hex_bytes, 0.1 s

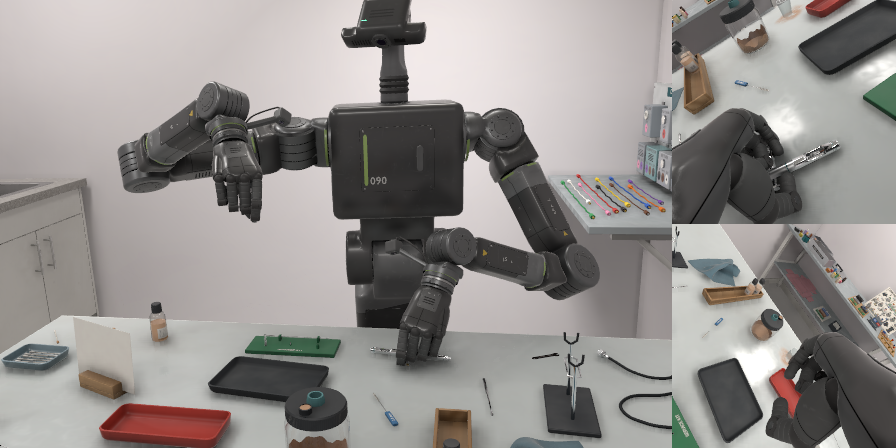R -151 237 989, 2 100 -6, 30 -6 -95, 12, tips 17 28 106, 18 67 108, 6 43 75, -10 40 66, -21 39 60. L 102 506 1005, -23 97 8, 36 1 93, 11, tips 18 -29 106, 17 -66 108, 7 -43 74, -10 -41 66, -21 -39 60. Base. Camera 502, -1 24 97, 100 4 0

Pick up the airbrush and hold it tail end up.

7FF807802800800800DE68008008008008008008008008008008008008008008007FC8097F67FD7FD818D617F38087F8800800800800800800800800800800800800800800800
